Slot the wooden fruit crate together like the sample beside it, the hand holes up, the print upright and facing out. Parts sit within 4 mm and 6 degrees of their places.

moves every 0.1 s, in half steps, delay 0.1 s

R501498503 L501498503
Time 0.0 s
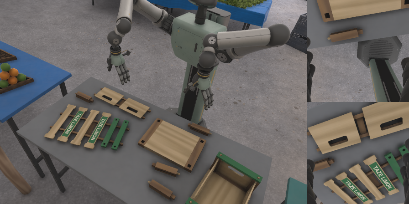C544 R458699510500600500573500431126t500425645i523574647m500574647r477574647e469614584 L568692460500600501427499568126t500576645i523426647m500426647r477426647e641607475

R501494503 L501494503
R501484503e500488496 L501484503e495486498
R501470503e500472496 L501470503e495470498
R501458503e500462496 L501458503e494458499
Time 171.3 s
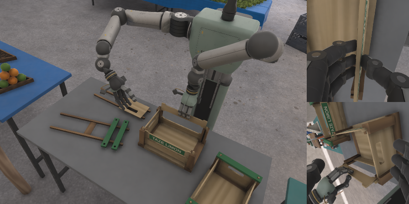C544 R481696451561558447461581544099t500441645i523557646m500557646r477558647e459634562 L556715451495599488550512585000t500511645i523493646m500493646r477494647e601592423

L505518498
hold
L508510497
hold
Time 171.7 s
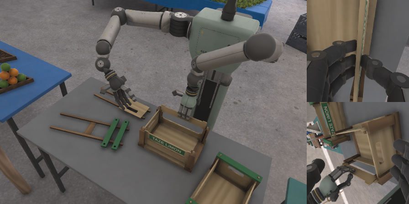C544 R481696451561558447461581544099t500441645i523557646m500557646r477558647e459634562 L557718451496599488550512585000t500510644i523493646m500493646r477493647e600594422

hold
R501514531517510501500 L501518503
R500532559534520502500t500496500i500504500m500504500r500504500 L502536501501500503500
R500538568543528502500t500493500i500508500m500508500r500507500 L504546502
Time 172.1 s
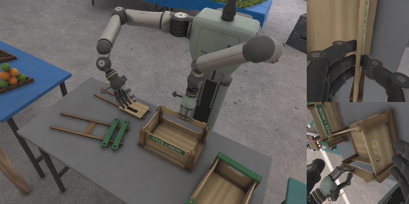C544 R481699455558563449464577553099t500441645i523558646m500558647r477558647e459634564 L556720451495599489550512586000t500510644i523493646m500493646r477493647e599596422

R500538568549534504500t500492501i500510500m500510500r500510500 L502546501501500503500
R502538564550538507500t500490501i500511500m500511500r500510500 L502538501
R502536563550540507500t500492501i500509500m500509500r500508500 L504528502
R501534560546542510500r500506500 L502516501
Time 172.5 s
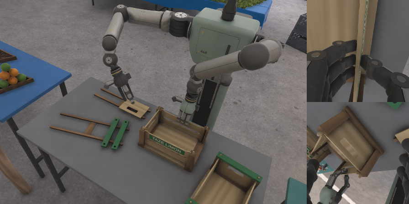C544 R480708470544581461480551584123t500430646i523571646m500571647r477570647e461633570 L557728451494599489550512586000t500510644i523493646m500493646r477493647e597603420

R500534559544544514500t500495499
R500536559542546515500r500501500
R500536557539548516500
R501538560537550519500
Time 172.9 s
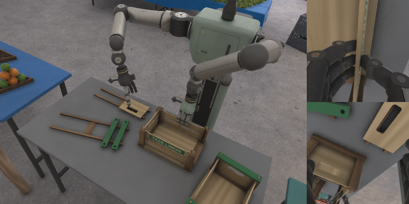C544 R479716483525594477509521597126t500425645i523574647m500574647r477574647e462633571 L556729452493599489550513586000t500510644i523492646m500493646r477493647e597603420

R502540564535550520500
R502542564528546521500
R501544555522538519500
R502542538516526514500
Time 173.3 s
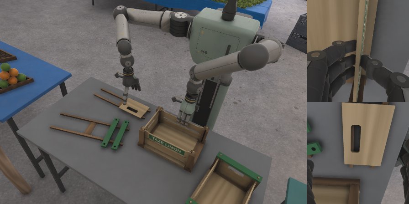C544 R478726497505600495542503591126t500424645i523574647m500574647r477574647e461634569 L556729452493599489550513586000t500510644i523492646m500493646r477493647e597603420

R502538521507514508500
R503522508
R502506501
Lt500475486r500517491
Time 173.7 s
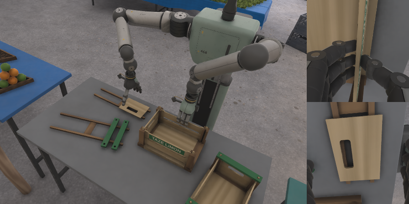C544 R478733501500600500550500587126t500424645i523574647m500574647r477574647e460636567 L556729452493599489550513586000t500510644i523492646m500493646r477493647e597603420

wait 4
R503500499 L504510500500500500500
hold
hold
L504510500500500500500
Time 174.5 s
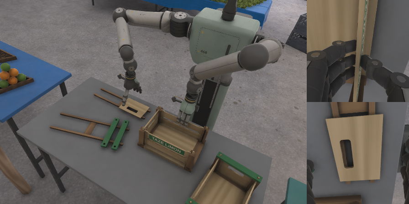C544 R478733501500600500550500587126t500424645i523574647m500574647r477574647e460636567 L556729452493599489550513585000t500510644i523492646m500493646r477493647e597603420

hold
L502498501i500515492r500517492
hold
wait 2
L504498502
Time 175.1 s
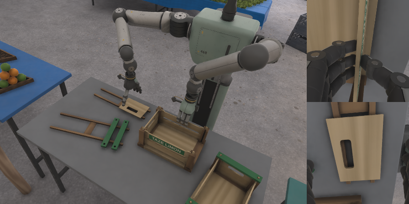C544 R478733501500600500550500587126t500424645i523574647m500574647r477574647e460636567 L556728451493599489550513585000t500510644i523492646m500493646r477493647e597603420

hold
hold
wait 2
R502528501502500501500t500504500i500496500m500496500r500496500 Lt500487494i500508497m500507497r500509496
R500556500t500508500i500493500m500493500r500493500 Lt500501500i500501500m500501500r500501500
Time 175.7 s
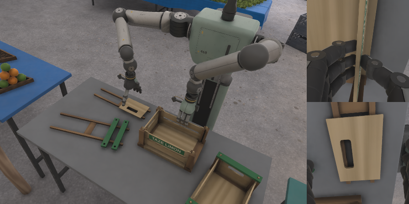C544 R478733501500600500550500587126t500424645i523574647m500574647r477574647e460636567 L556728452493599489550513585000t500510644i523492646m500493646r477493647e597603420

R498566499t500510500i500491500m500491500r500491500 Li500499500m500499500r500499500
R500560500t500511500i500490500m500490500r500490500
R503550503t500509500i500490500m500490500r500490500 Lt500500499i500499499m500499499r500499499
R503540503t500508500i500496500m500496500r500497500 Li500499500m500499500r500499500
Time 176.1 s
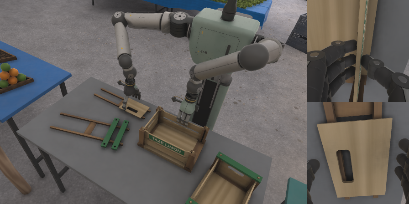C544 R477746501500600501550499587111t500435645i523563647m500563647r477563647e459640563 L556728451493599489550513585004t500513645i523491646m500491646r477492648e597603420

R502520501t500504500i500496500m500496500r500497500 Lt500504500i500495500m500495500r500495500
R502510501t500502502i500497501m500497501 L502498501t500510500i500491500m500491500r500489499
Rt500504502i500495501m500495501 L500484500t500512500i500489500m500489500r500487499
Rt500508502i500493501m500493501r500494501 L500468500t500509500i500491500m500490500
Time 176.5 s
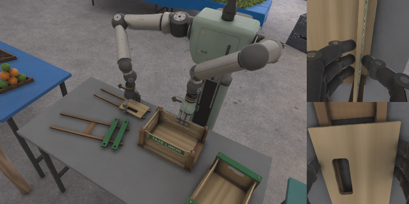C544 R477752501500600501550500587107t500436645i523561646m500560646r477560647e459642561 L556728452493599489550513585008t500515644i523488646m500488646r477489647e597603420

Rt500510501 L501454503
Rt500511502 L503446503
Rt500511502i500493501m500493501r500494501 L504440502
Rt500512502 L504446500
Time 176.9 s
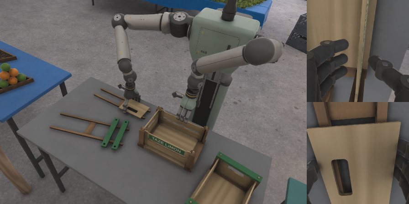C544 R477752501500600500550500587106t500436645i523559647m500559647r477559647e459642561 L556719452493599489550513585030t500525645i523478646m500477646r477477646e600596421

Rt500514502i500492501m500492501r500493501 L502466501
hold
Rt500516502i500491501m500491501r500492501
hold
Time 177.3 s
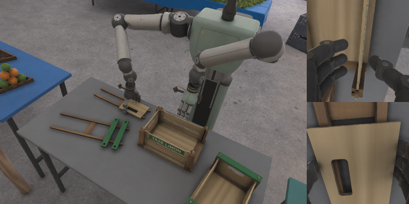C544 R477752501500600500550500587105t500436645i523559647m500559647r477559647e459642561 L556712452493599489550513586030t500525645i523477646m500477646r477477646e604591422

Rt500517502i500490501m500490501r500491501 L505496498501498503500
L506476487505482504500
R502492501t500519502i500489501m500489501r500490501 L507454475510462507500
R502470501t500520502 L508444468513448510500
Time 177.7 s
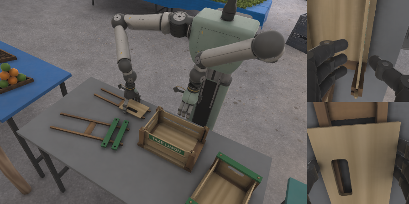C544 R477752501500600500550500587105t500436645i523559647m500559647r477559647e459642561 L556710451492599490545512588030t500525645i523477646m500477646r477477646e607590420

R503442499500498500500t500521502i500488501 L508442468515442511500
R502418501496488494500t500522502m500488501r500489501 L509446471516440509500e567486482
R502400501491478485500t500523502i500487501 L508448473518438508500e564490485
R503388497487470481500t500524502m500487501r500488501 L507450475519438506500
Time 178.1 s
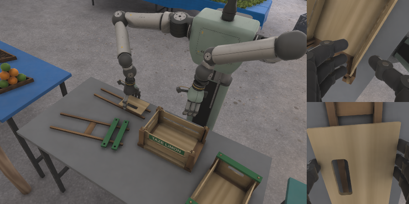C544 R477741501502600499546500589105t500436645i523559647m500559647r477558647e460639566 L557698444488599496504504600030t500525645i523477646m500477646r477477646e622587415

R512384488481464478500t500525502 L508450473519438506500
R534402465478458477500t500527502i500486501m500486501r500487501 L507452470520440505500
R556422440474456475500 L507450470523438504500
R570450422471454476500t500529501i500485501m500485501r500486501 L508450468523440504500
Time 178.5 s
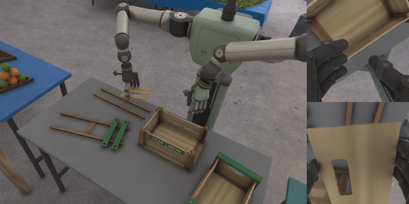C544 R481717497519598488522507597104t500436645i523558647m500558647r477558647e464633577 L558687438483598504458489590030t500525645i523477646m500477646r477477646e636587412

R575468417469454477500 L508448468522442501500
R577478416464456477500t500530501i500484501m500484501r500485501 L506446468520446500500e539496502
R577480418462458478500t500531501 L502452470518454499500
R576480420458460481500e487508457 L496482485512470499500
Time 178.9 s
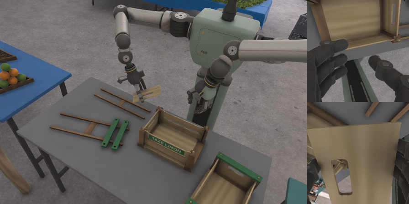C544 R495710481538590479494525597104t500437645i523558647m500558647r477558647e461634569 L559677432479597510427477564030t500525645i523477646m500477646r477477646e648587411

R577480418455462482500e487508452 L491514496504486500500
R577480416453464483500e488514449 L493520501
R579482413450466484500e491520443
R582482412449470486500
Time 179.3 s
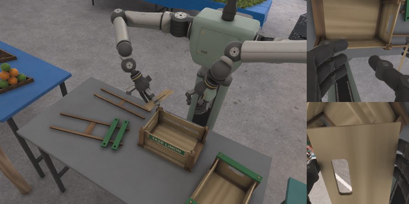C544 R513704461561572467471559575104t500437645i523558647m500558647r477558647e458636559 L557676429477597513416474547030t500525645i523477646m500477646r477477646e648589410

R583480414452474489500
R578480419456480491500
R569484426462484492500
R560486435468488492500
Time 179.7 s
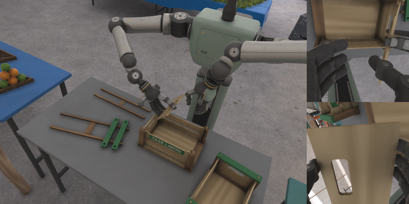C544 R531700442574553459464583542104t500437645i523558647m500558647r477558647e457642544 L557676429477597513416474547030t500525645i523477646m500477646r477477646e648589410

R553488447474492495500
R543492458482496496500
R532492468487498499500
R516494483494500499500
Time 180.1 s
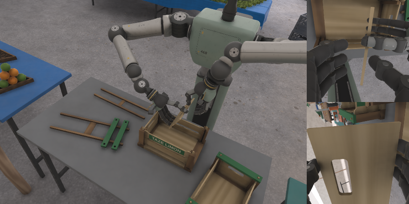C544 R542697430580541456465591522104t500437645i523558647m500558647r477558647e459648533 L557676429477597513416474548030t500525645i523477646m500477646r477477646e648589410

hold
hold
hold
hold
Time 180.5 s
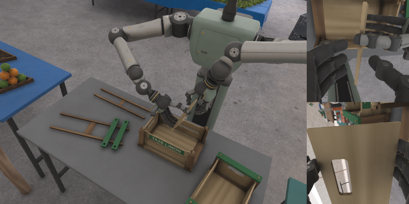C544 R544697427580540455466592520104t500437645i523558647m500558647r477558647e459649530 L557676429477596513416474548030t500525645i523477646m500477646r477477646e648589410

R504500502
R503500503
hold
hold
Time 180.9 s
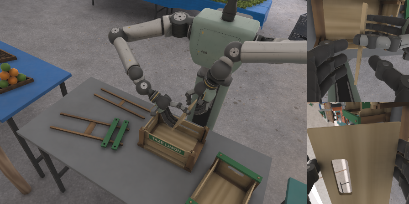C544 R544697428580540455466592520104t500437645i523558647m500558647r477558647e459649531 L557676429477596513416474548030t500525645i523477646m500477646r477477646e648589410

hold
L494530508500502500500t500497500i500503500m500503500r500503500
L484560515501504498500t500496500i500504500m500504500r500505500
L479570517
L477564516t500496500i500504500m500504500r500505500
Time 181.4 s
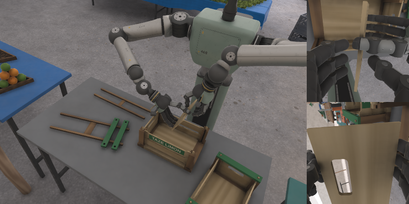C544 R544697428580540455466592520104t500437645i523558647m500558647r477558647e459649531 L555682430478597513417474549026t500523645i523479646m500479646r477479646e644592408

L483554514t500496500i500504500m500504500r500505500
L489540510t500496500i500504500m500504500r500505500
L497520507t500496500i500504500m500504500r500505500
L501504503500500500500t500496500i500504500m500504500r500505500
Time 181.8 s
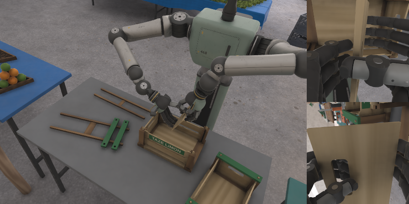C544 R544697428580540455466592520104t500437645i523558647m500558647r477558647e459649531 L551694433478597514417474549018t500519644i523484646m500483646r477485646e636598406

Lt500496500i500504500m500504500r500505500
Lt500496500i500504500m500504500r500505500
Lt500496500i500504500m500504500r500505500
Lt500496500i500504500m500504500r500505500
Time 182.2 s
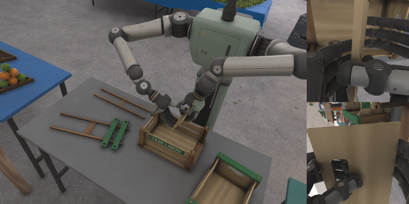C544 R544697428580540455466592520104t500437645i523558647m500558647r477558647e459649531 L550695433478597514417474549009t500515644i523488646m500488646r477491647e635598406

Lt500501500i500504500m500504500r500500499
Li500504500m500504500r500500499
Li500500501m500504500
Lt500494498i500502499m500501499r500504499
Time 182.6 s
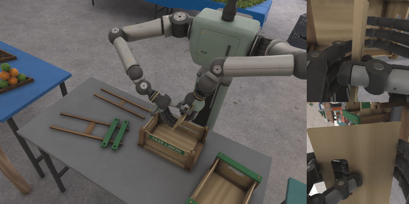C544 R544697428580540455466592520104t500437645i523558647m500558647r477558647e459649531 L550695433478597514417474549004t500514645i523492647m500492647r477492646e635598406

Lt500484493i500508496m500507497r500509497
Lt500475487i500513493m500512494r500514494
Lt500475486i500514493m500514493r500515493
hold
Rt500522502i500488501m500488501r500489501
R502496501t500508502i500496501m500496501r500496501 L504494502
R502492501t500499500i500501500m500501500r500501500 L504492502e498492504
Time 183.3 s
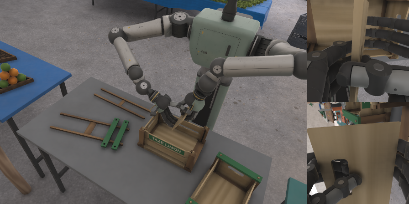C544 R544697428580540455466592520104t500436645i523558647m500558647r477558647e459649531 L550695433478597514417474549000t500511644i523493646m500493646r477494646e635598406

hold
Ri500501500m500501500r500501500 L501496503
Rt500500501i500501500m500501500r500501500
Rt500498500i500503500m500503500r500503500
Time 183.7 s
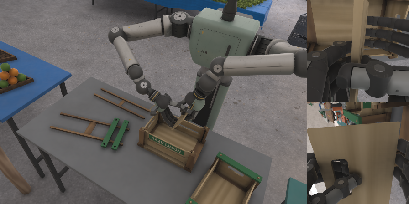C544 R544696428580540455466592520108t500434645i523560646m500560647r477560647e459648531 L550694433478597514417474549000t500511644i523493646m500493646r477494646e635597406

Rt500495500i500507500m500507500r500506500
R500498504t500492499i500509500m500509500r500509500
R477490516t500494501i500507501m500507501r500507501
R455480526501500503500t500495500i500507500m500507500r500507500
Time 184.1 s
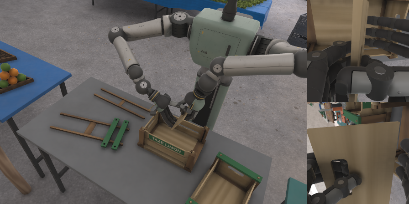C544 R543696428580540455466592520123t500428645i523569647m500569647r477568647e459648531 L550694433478597514417474549000t500511644i523493646m500493646r477494646e635597406

R449470516502508514500 L504498502
R457464498506514529500 L507500499498500499500
R473462472510518540500r500501500e497446472 L529506480493500490500
R487464452510522546500 L551514460489498480500
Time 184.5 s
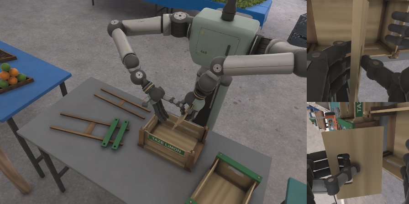C544 R532689430570552451455585526126t500425645i523574646m500574646r477574647e457642538 L551694433480597512416476549000t500511644i523493646m500493646r477494646e635597406

R495468443510522546500 L565516448485498471500
R497472444511520544500 L568516447480498467500i500513494r500515493
R496476454508516535500 L560514455481498469500
R498480466505512524500 L552514462486498474500
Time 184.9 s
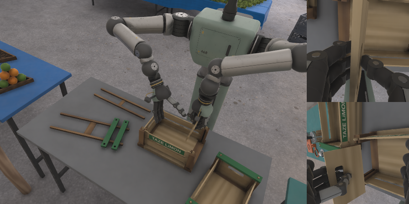C544 R530683418541574447435564540126t500424645i523574646m500574646r477574647e459630521 L565698421501600500413501549000t500511644i523493646m500493646r477494646e632593409

R499488482503506512500 L536518474489498482500
R502494496500502504500 L521524488493500490500
L511516496497500497500e488506501
L504504500e495500502
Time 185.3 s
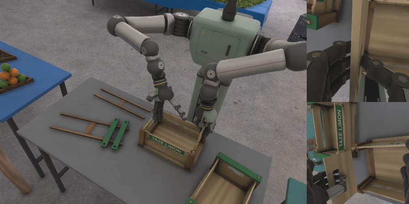C544 R529682414532578446432559544126t500424645i523574646m500574646r477574647e462625513 L572703415512599494414514548000t500511644i523493646m500493646r477494646e627593410

Le497500503
hold
Lr500516492
hold
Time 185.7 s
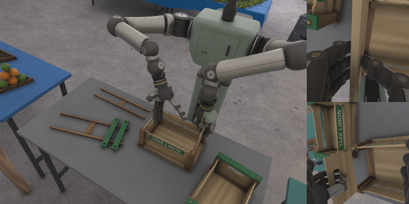C544 R529682414532578446432559544126t500424645i523574646m500574646r477574647e462625513 L572703415512599493413514548000t500511644i523493646m500493646r477494646e627593410

R502500501 L503500503498504499500
L503502508496508498500
L503506508496506498500
L502508505496502500500
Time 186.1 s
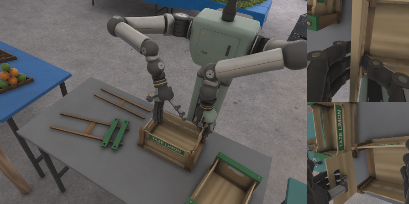C544 R529682414532578446432559544126t500424645i523574646m500574646r477574647e462625513 L572703416513599491415515551000t500511644i523493646m500493646r477494646e626592411

L504512502
L504512502
L502508501497500501500
L502504501497500503500
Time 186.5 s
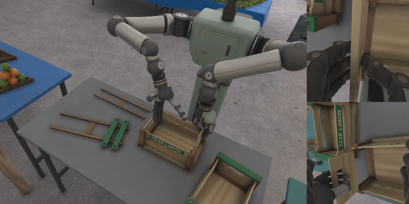C544 R529682414532578446432559544126t500424645i523574646m500574646r477574647e462625513 L572706416513599490415516551000t500511644i523493646m500493646r477494646e625594410

L503504503497500503500
L503504503497500503500
L503506503497500503500
L503506503
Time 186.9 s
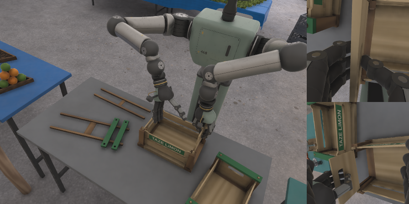C544 R529682414533578446432559544126t500424645i523574646m500574646r477574647e462625513 L572707416511599487415516551000t500511644i523493646m500493646r477494646e625594410

L505506504
L506506507
L505506504503500497500
L502508501506500496500
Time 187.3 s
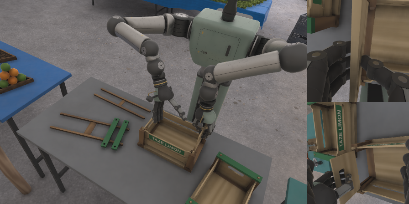C544 R529682414533578446432559544126t500424645i523574646m500574646r477574647e462625513 L573708417510599487415516550000t500511644i523493646m500493646r477494646e625595410

L501512498509500495500
L501512498509500495500
L501510498
hold
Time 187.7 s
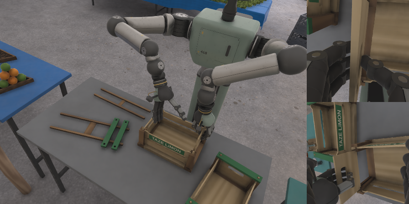C544 R529682414533578446432559544126t500424645i523574646m500574646r477574647e462625513 L572710416514599492416516551000t500511644i523493646m500493646r477494646e623597409

hold
hold
R474516514504496506500t500504500i500496500m500496500r500496500e498496510 L503522503
R441536528508494510500t500507500i500493500m500493500r500493500e492496527 L503544503
R418548540513490515500t500510500i500490500m500491500r500491500e489502534 L503558503
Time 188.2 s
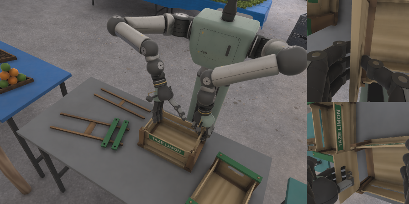C544 R527683415532579448430557544126t500425645i523573647m500573647r477573647e462625514 L572712416514599492416516551000t500511644i523493646m500493646r477494646e623598409

R410554545517486521500t500510500i500490500m500490500r500490500 L502558501497498501500t500477487m500513494r500517491
R403558544520484524500t500509500i500490500m500490500r500490500 L502558501
R403558544522484523500t500508500i500490500m500489500r500490500 L504560502
R404558547524482524500t500506500i500489500m500489500r500490500 L504558502497500501500
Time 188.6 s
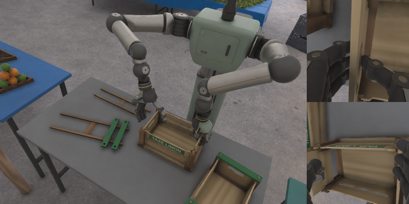C544 R507696424524589460419541542106t500437645i523560647m500560647r477560647e460625520 L572723416514599491415516550000t500511644i523493646m500493646r477494646e619606407

R404558547526480525500t500506500i500489500m500489500r500490500 L503556503
R404560547527480523500t500507500i500489500m500489500r500490500 L505548504
R408560544525482522500t500508500i500489500m500489500r500490500e506496476 L504536502
R416562541522482519500t500509500i500489500m500489500r500489500e507494475 L504522502
